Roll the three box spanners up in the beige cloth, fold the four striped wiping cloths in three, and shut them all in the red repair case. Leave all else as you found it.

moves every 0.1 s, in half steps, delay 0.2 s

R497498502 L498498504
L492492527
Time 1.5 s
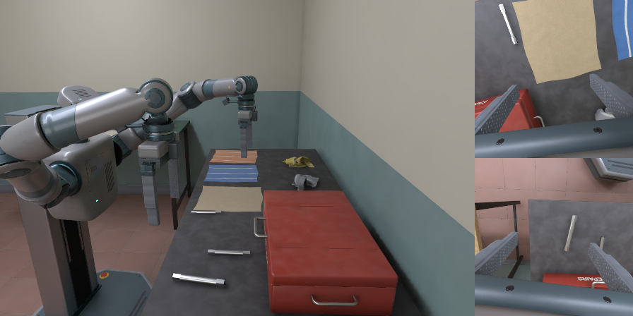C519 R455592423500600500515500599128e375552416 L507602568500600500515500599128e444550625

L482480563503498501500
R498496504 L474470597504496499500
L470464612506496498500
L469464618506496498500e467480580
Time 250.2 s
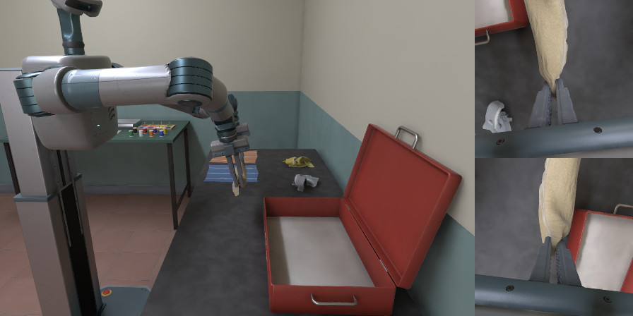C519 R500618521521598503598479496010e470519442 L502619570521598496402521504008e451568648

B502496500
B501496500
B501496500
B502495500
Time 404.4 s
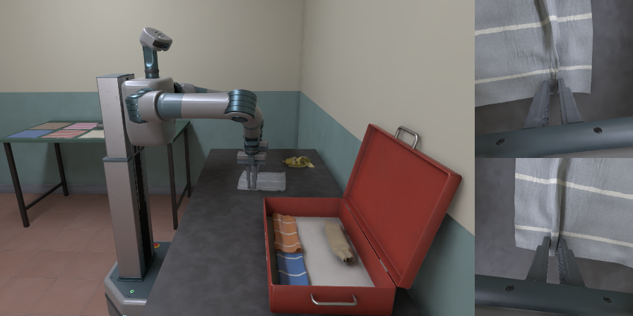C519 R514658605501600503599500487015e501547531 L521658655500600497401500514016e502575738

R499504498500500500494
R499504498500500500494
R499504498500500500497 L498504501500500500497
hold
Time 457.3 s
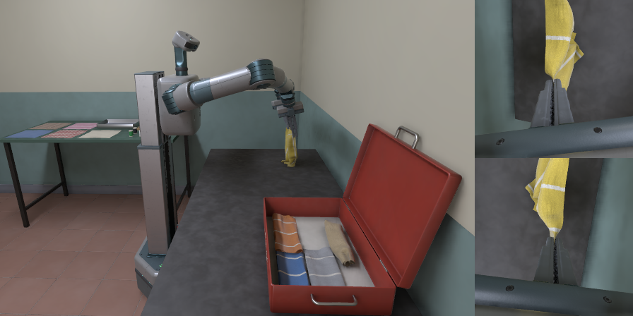C519 R571607665526595514597474495003e518519579 L570607710527596490404525486003e524548797

R438420469496502483500 L447420475502518484500
R437420471496500483500 L447420475502518484500
R438420472496500483500e447446468 L447420475502518484500
R440426473495500486500e448448473 L450426476502516484500
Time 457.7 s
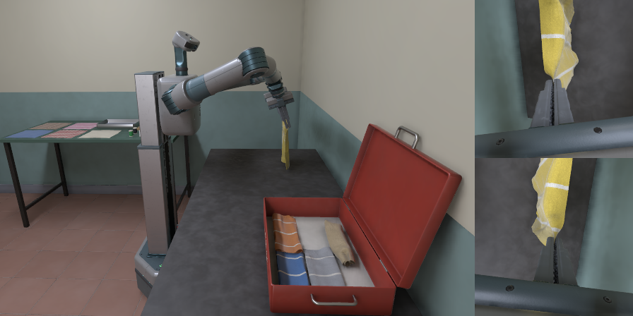C519 R561594660535593512594465494003e509509573 L562594706535593488406534497003e523539797

R458448480 L464446483502512489500
R478472489 L480472492501506494500
hold
hold
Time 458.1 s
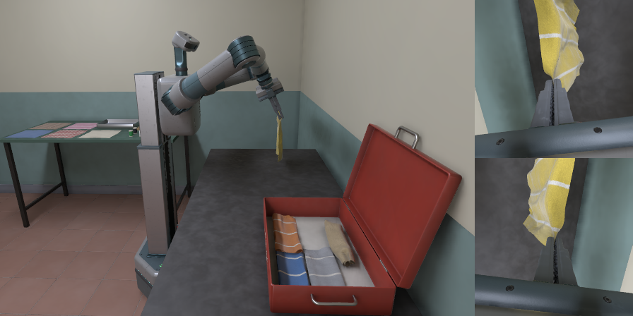C519 R552583656542590510591458495003e502502569 L554583702541590486409542505003e523533796

hold
R496498501
hold
hold
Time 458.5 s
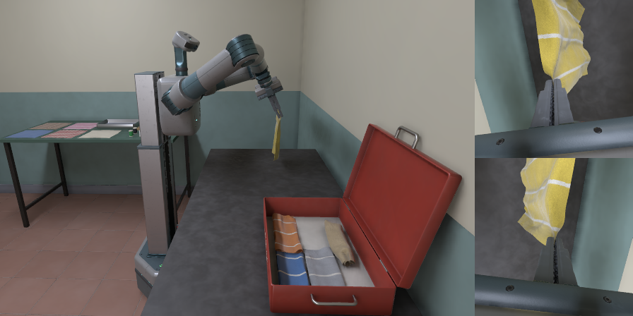C519 R552582655542590510591458495003e502502568 L554582702541590485409542505003e523533796

R496498501 L498496501
hold
hold
L497498499
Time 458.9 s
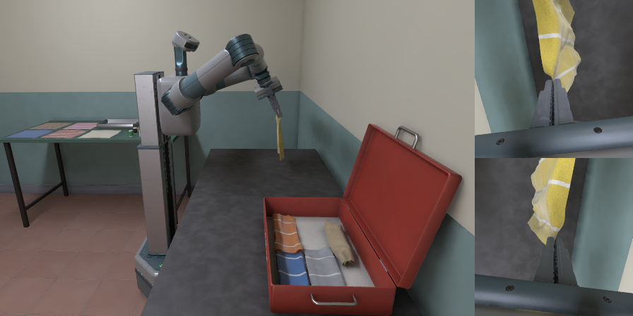C519 R552582655542590510591458495003e502502569 L554582702541590485409542505003e522533796

hold
hold
hold
L497498499
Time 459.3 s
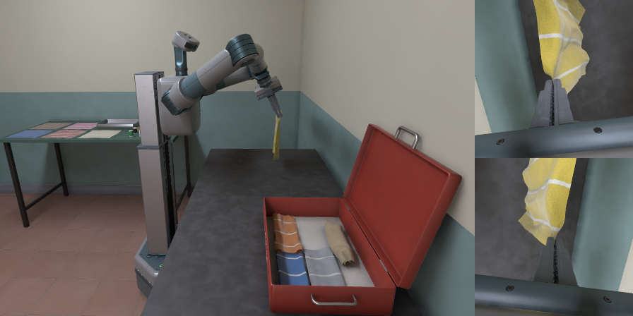C519 R551582655542590510591458495003e502502569 L554582702541590485409542505003e522533796

R484500501499500503500 L481500501501500504500
R456506503500502510500 L456506503501500512500
R433510504501502519500 L433512504503500519500
R418514505500500524500 L420514506504500524500
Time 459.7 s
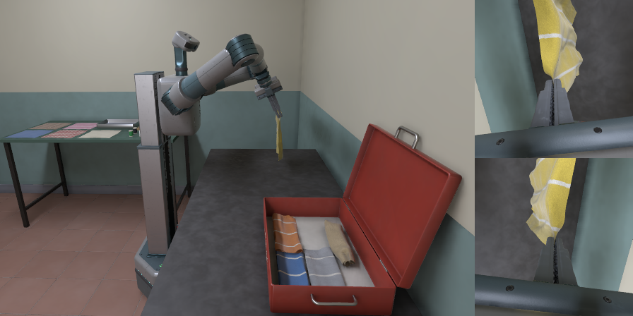C519 R549583655540591510592460495003e502502569 L552583702539591486408540505003e522533796

R416514504501500526500e500500500 L415516507505500525500
R416516504499500527500e501498502 L415514507504500527500
R418514505500500524500e501498502 L418514507502500525500
R421512505500500522500 L422512507503500522500
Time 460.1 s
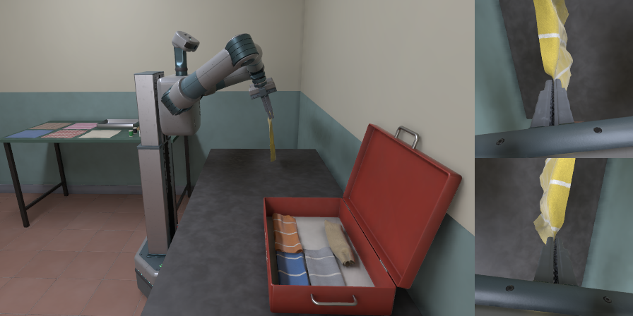C519 R537585656529595510596472494003e501501568 L540585703528595487404529506003e523533795

R427510506501500519500 L427512506502500521500e499498498
R430510504501500519500 L430510504503500519500
R433510504501500519500 L432510503501500519500
R433510504501500519500 L432510503501500519500
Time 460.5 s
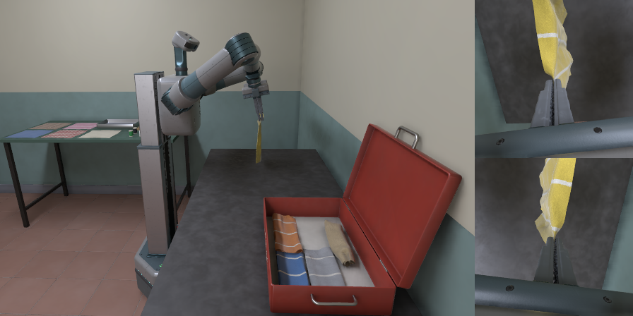C519 R524587657517598510599484494003e501501569 L527587704516598489402516506003e522532795

R442514503502500518500 L442514503501500516500
R459522504502500513500e510514500 L459520504502500513500
R477528501501500512500e514518500 L477526501501500512500
R486530500501500512500e517520503 L486530500501500512500
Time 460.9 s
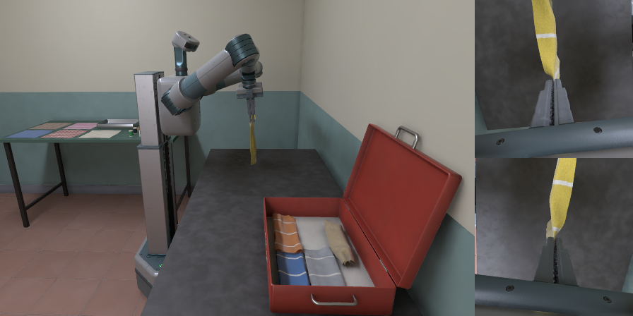C519 R514590657507599510600494494003e502503568 L517590705506599489400506506003e523533795

R500536500 L501536502501500509500
R522546500 L523546499
R541554496 L541554496
R553558496 L553560496
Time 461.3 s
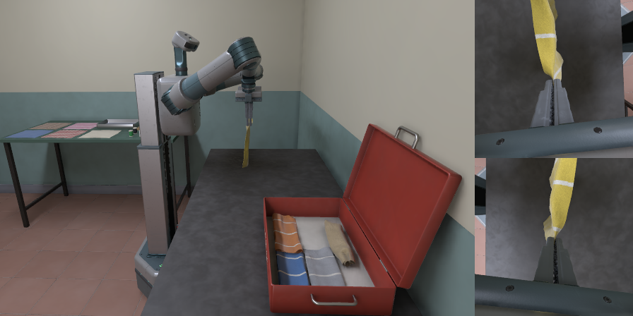C519 R513595657501599511600500494003e505507569 L515595705500599490400500506003e524538795

R557560495500500500500 L555560496
R557562495501500502500 L558562497500500500500
R560562496499500503500e528548510 L558562497498500501500e506542498
R560564496499500503500 L560564496499500503500
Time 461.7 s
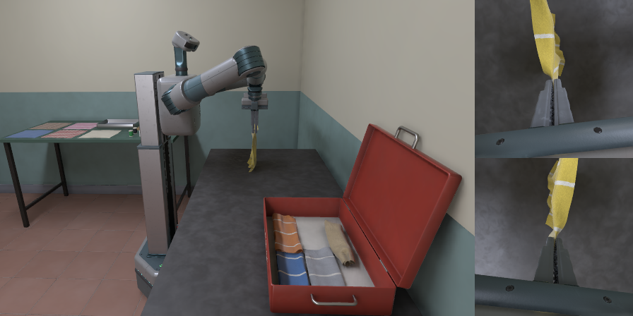C519 R522606657500599511600501494003e510515569 L524606704499599490400499506003e525547795

R563564496499500503500 L560562496
R560564496 L562564495499500503500
R564562495501500502500 L564562495499500503500
R568562493501500504500 L569562494501500504500
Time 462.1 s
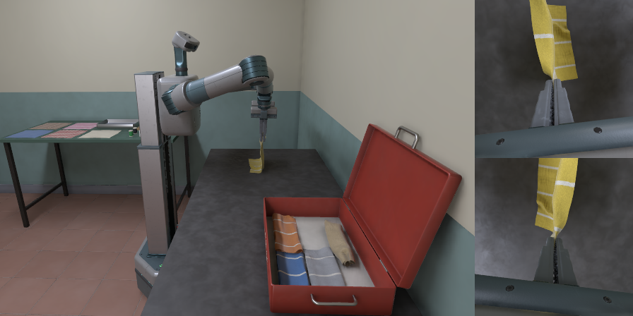C519 R532617656497599510600504494003e515524571 L535617704497599490400497506003e526554794

R572562495502500506500 L572562495501500504500
R573562494502500506500e527556523 L574562496502500506500
R576562494502500506500e529550531 L576562494500500507500
R576560494499500506500e528552534 L576560494
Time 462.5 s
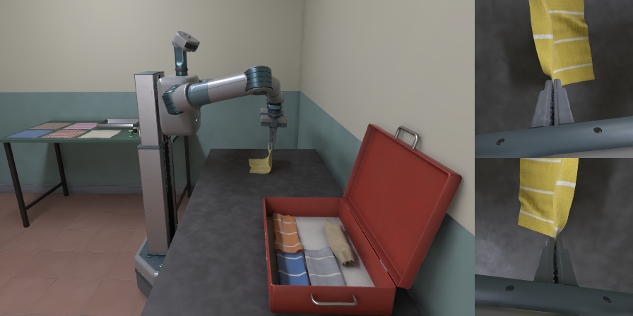C519 R544628656494599511600507495003e520533574 L547628703493599490400493506003e528561790

R574558496500500507500e529556539 L576558494499498506500
R574552496500500507500e528560541 L574552496500500507500
R574548496501500509500 L574548496501500509500
R573546494501500509500 L574544496501500509500
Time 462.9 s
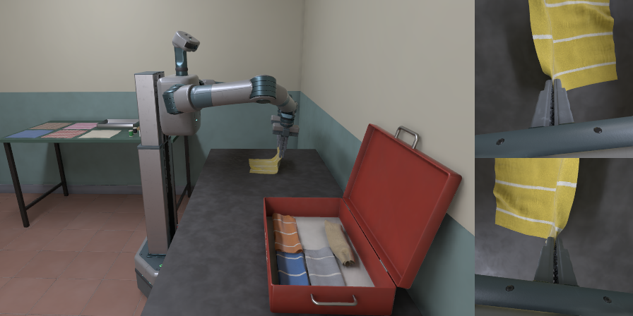C519 R558638655489599511599512495003e524542580 L560638702488599490401489506003e531567784

R573546494501502509500 L573544494501500509500
R573544494501502509500 L573544494501500509500
R560536496500500507500 L560536496500500507500
R535522498501500504500 L535522498
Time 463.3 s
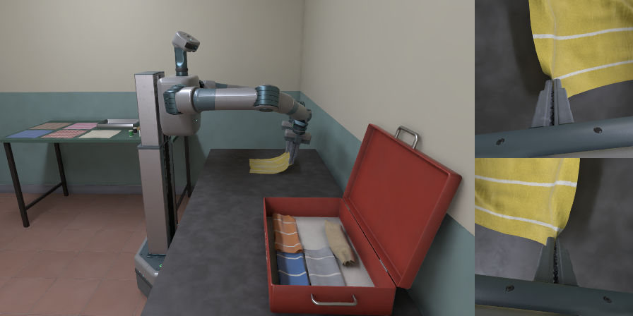C519 R571647654482598512598518495003e528552588 L574646702481598490402482506003e534571773

hold
L500496500502500499500
hold
R499498498499500498500
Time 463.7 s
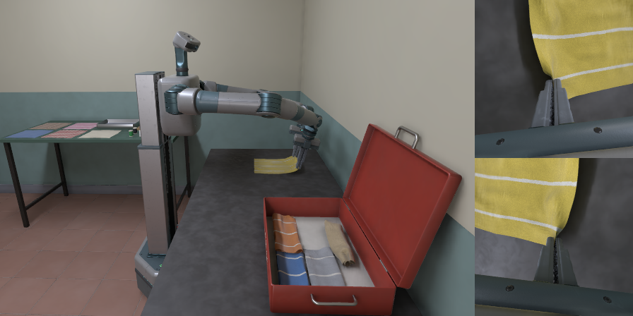C519 R577651654479597512597522495003e530556593 L580651701479597490402479506003e535573769

L499500498
R503504501 L502504499
R503510501498500501500 L503512501501500502500
R506518501499500503500 L506518501502500503500
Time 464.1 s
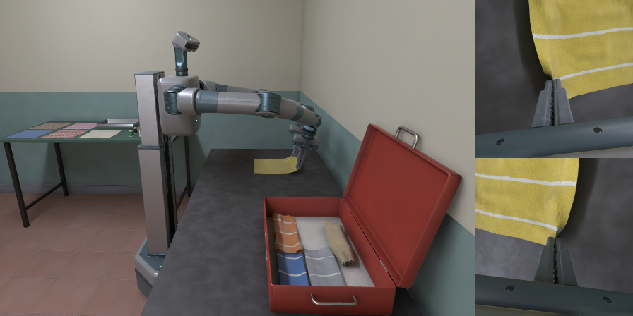C519 R577651654480597512598521495003e530556593 L580650701479597491402479506003e535573768

R507522500498500504500 L507522500
R509522499498500504500 L508522502502500503500
R507522500498498504506 L507522500502500503510
R504516499 L506516501502500503506
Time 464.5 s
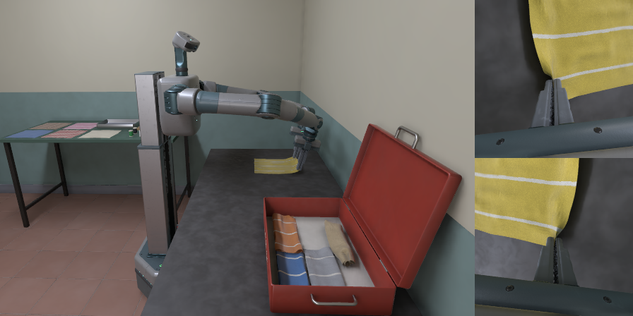C519 R579654654478597511597523494003e531560596 L581654701477597492403477506003e536575765

R504508499498500501506 L504510499501500502503
R503502498500500500500 L503502501
R502500499 L503500501
R507500500499500496500 L508498502501500494500
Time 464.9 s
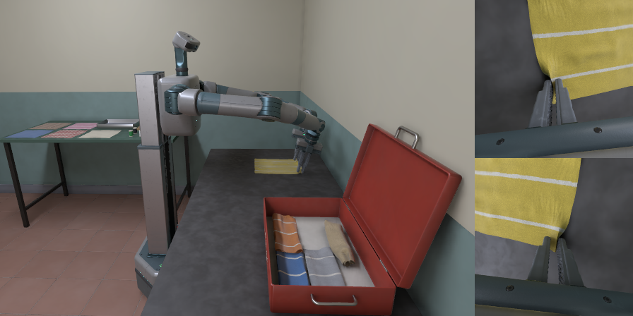C519 R580657654476597510597524495013e531562599 L583657701475597493403475506014e536576762

R516500499497500492503 L517498503500500490503
R522500497495500486500 L523498506503500486500
R524498496494500485500 L524498508502502484500
R525498495496500483500 L526500506503502483500
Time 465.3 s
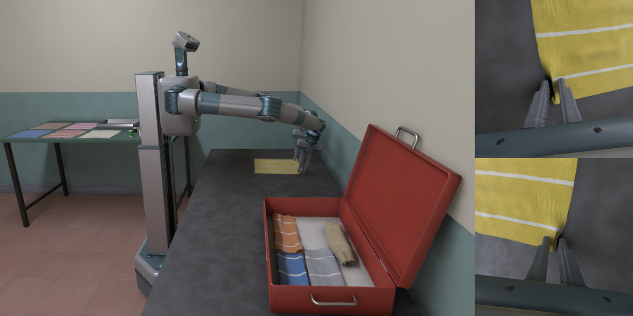C519 R582657654479597509597522495016e531562600 L585657702478597493402479505017e536576762

R525496495494498485513 L526498506503502483513
R518478498494500485500 L517478508503500483500
R502450503495500486510 L502448511503500486510
R490424507497500488500e496438483 L492424513501500487500
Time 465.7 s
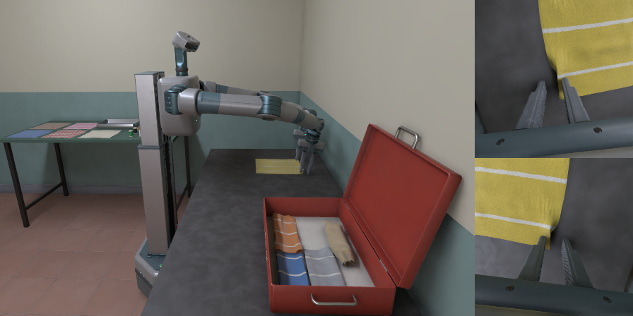C519 R587657653488599506599513495029e531559599 L590657703487599495401487506030e536574764

R481412508497500488505e492428481 L483412514502500489504
R460424508498500489500 L460424513500500490500e492456549
R431446508498500494503 L431446513501500494504e486470558
R405462509 L405462514501500497500e482478563
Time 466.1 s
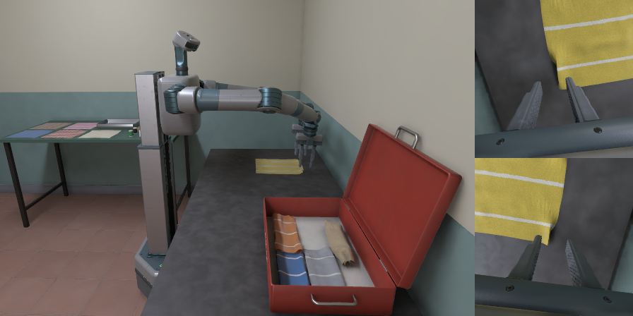C519 R585645654496600504600505494044e530547595 L589645705495600497400495506044e535566772

R391470511499500498504 L391472511501500497504e479486562
R387474509 L387474511e479488558
R389472510499500498505 L387472511502500499505e480484552
R389472510 L387474511500500500500
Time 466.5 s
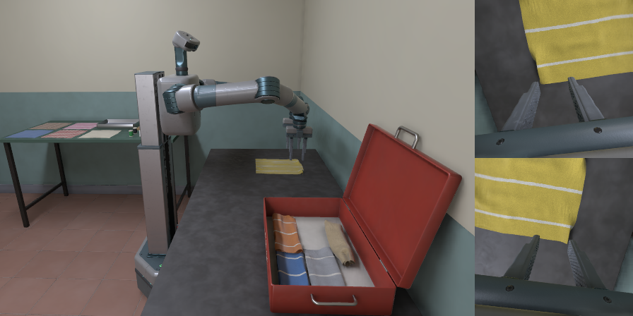C519 R568638656499600503600501494051e526537587 L571638707499600497400499506052e531562784

R389474510499500498500 L387474511500500500500
R412478506 L413480511
L448486506
L479496502501500502500
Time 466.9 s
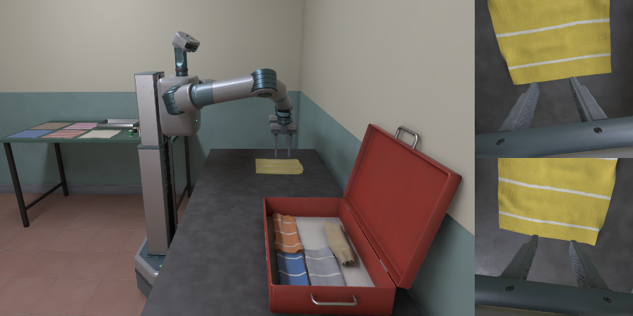C519 R552634657501600503600500494056e523531583 L555634709501600497400501506056e527560792

R496500501
hold
hold
R490522500 L490522500
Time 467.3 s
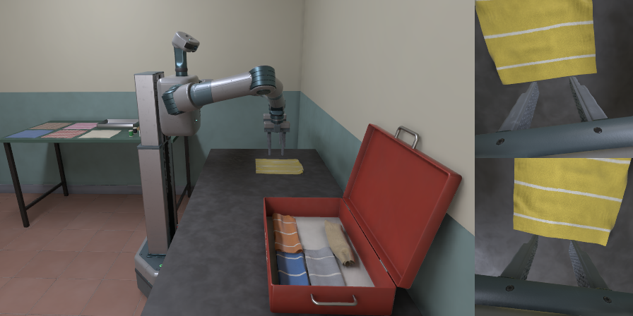C519 R548634657500600503600500494056e522530582 L551633709500600497400500506056e527560792

R486548500500498500500 L483548500
R480570499 L478570500
R480576499 L478576500
R478576500 L477576499502498499500
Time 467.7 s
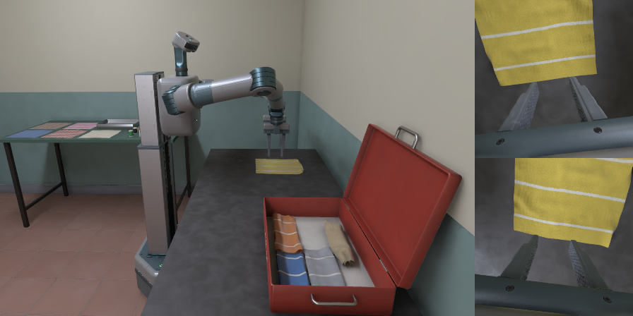C519 R546638657500600502600500495056e524534583 L549638709500600497400500506056e527564792

R480572499499500498500 L477572499
R486556500e512534514 L484556498
R493538500 L492538498500500500500
R496524501 L497524499
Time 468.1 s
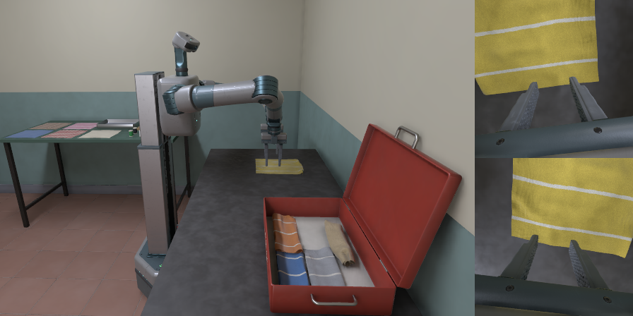C519 R543651657500600502600500495056e526542584 L546651709500600498400500505056e526571792

R497520499 L497520499
R498518501 L497518499
R497518499 L497516499
R497512499 L497512499
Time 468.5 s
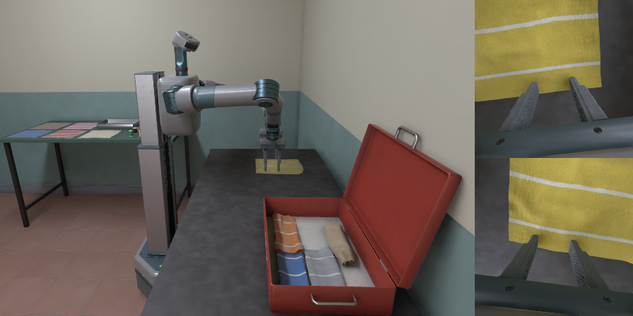C519 R543657657500600502600500495056e527544585 L546657709500600498400500505056e526574791

hold
R499500498500500500497 L497500499500500500497
R499502498500500500490 L499500498500500500490
R499502498500500500495 L500500500500500500493
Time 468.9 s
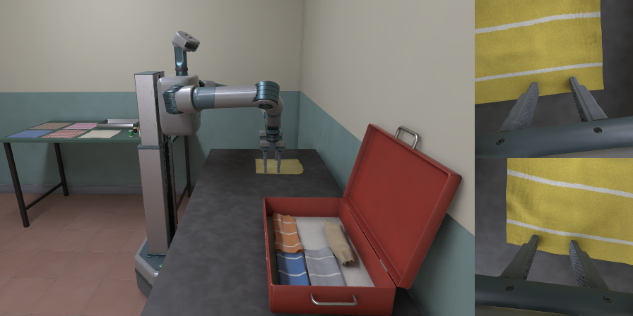C519 R543658657500600502600500495056e527545586 L546658709500600498400500505057e526574791

R497500499500500500504 L500500500500500500504
R497500499500500500494 L498500501500500500495
hold
L497500499
